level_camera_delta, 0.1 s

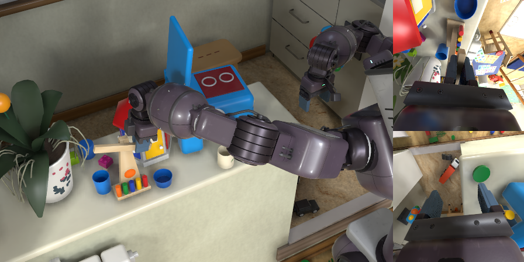R 338 1059 1204, 0 100 0, -86 0 -52, 75. L -200 1003 972, -18 98 -9, 44 0 -90, 11. Camera 2064, -3 70 71, 100 4 0

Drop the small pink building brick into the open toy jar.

R500500500 L499502494500500500531
